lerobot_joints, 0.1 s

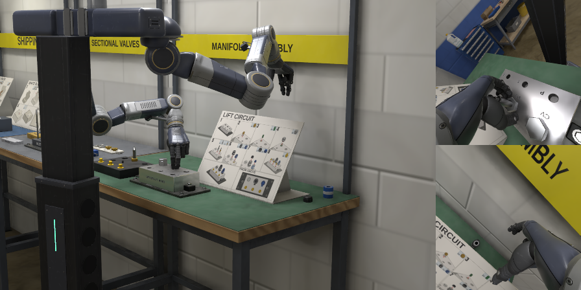R joints 49 73 -53 82 49 -87 21, 604 -331 351, 0 0 -100, 100 -9 0, 96, tips 15 -12 123, 24 105 124, 6 106 125, -10 40 66, -21 39 60. L joints 2 38 -38 63 59 -102 -99, 417 -1 84, 0 0 -100, 71 70 0, 42, tips 15 -18 124, 23 -75 125, 6 -75 125, -10 -41 60, -22 -40 55. Torso joints 776. Base. Camera -1381 -1355 571, 83 53 -18, 54 -84 0
{"right_j1.pos": 49.0, "right_j2.pos": 72.7, "right_j3.pos": -53.3, "right_j4.pos": 81.7, "right_j5.pos": 49.1, "right_j6.pos": -86.9, "right_j7.pos": 21.0, "right_grip.pos": 100, "right_thumb_x.pos": 15.1, "right_thumb_y.pos": -12.3, "right_thumb_z.pos": 123.0, "right_index_x.pos": 24.0, "right_index_y.pos": 105.4, "right_index_z.pos": 124.3, "right_middle_x.pos": 6.1, "right_middle_y.pos": 106.3, "right_middle_z.pos": 125.3, "right_ring_x.pos": -10.1, "right_ring_y.pos": 40.3, "right_ring_z.pos": 66.3, "right_little_x.pos": -21.4, "right_little_y.pos": 38.7, "right_little_z.pos": 59.9, "left_j1.pos": 2.3, "left_j2.pos": 38.2, "left_j3.pos": -38.1, "left_j4.pos": 63.0, "left_j5.pos": 58.9, "left_j6.pos": -101.7, "left_j7.pos": -98.9, "left_grip.pos": 44, "left_thumb_x.pos": 15.3, "left_thumb_y.pos": -17.8, "left_thumb_z.pos": 124.2, "left_index_x.pos": 23.1, "left_index_y.pos": -74.9, "left_index_z.pos": 125.3, "left_middle_x.pos": 6.3, "left_middle_y.pos": -75.4, "left_middle_z.pos": 125.3, "left_ring_x.pos": -10.0, "left_ring_y.pos": -41.1, "left_ring_z.pos": 60.3, "left_little_x.pos": -21.8, "left_little_y.pos": -40.1, "left_little_z.pos": 55.0, "t1.pos": 776.1, "forward.pos": 0.0, "left.pos": 0.0, "turn_left.pos": 0.0}

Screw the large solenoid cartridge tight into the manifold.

{"right_j1.pos": 49.0, "right_j2.pos": 72.7, "right_j3.pos": -53.3, "right_j4.pos": 81.6, "right_j5.pos": 49.1, "right_j6.pos": -86.9, "right_j7.pos": 20.9, "right_grip.pos": 100, "right_thumb_x.pos": 14.9, "right_thumb_y.pos": -12.0, "right_thumb_z.pos": 123.1, "right_index_x.pos": 24.0, "right_index_y.pos": 105.4, "right_index_z.pos": 124.3, "right_middle_x.pos": 6.1, "right_middle_y.pos": 106.3, "right_middle_z.pos": 125.3, "right_ring_x.pos": -10.1, "right_ring_y.pos": 40.5, "right_ring_z.pos": 66.2, "right_little_x.pos": -21.5, "right_little_y.pos": 38.9, "right_little_z.pos": 59.8, "left_j1.pos": 7.1, "left_j2.pos": 27.8, "left_j3.pos": -34.1, "left_j4.pos": 76.5, "left_j5.pos": 51.7, "left_j6.pos": -92.8, "left_j7.pos": -77.8, "left_grip.pos": 43, "left_thumb_x.pos": 15.1, "left_thumb_y.pos": -17.9, "left_thumb_z.pos": 124.3, "left_index_x.pos": 23.1, "left_index_y.pos": -75.0, "left_index_z.pos": 125.3, "left_middle_x.pos": 6.3, "left_middle_y.pos": -76.0, "left_middle_z.pos": 125.4, "left_ring_x.pos": -9.9, "left_ring_y.pos": -40.0, "left_ring_z.pos": 65.2, "left_little_x.pos": -20.5, "left_little_y.pos": -38.0, "left_little_z.pos": 57.9, "t1.pos": 776.1, "forward.pos": -0.1, "left.pos": 0.1, "turn_left.pos": 0.0}
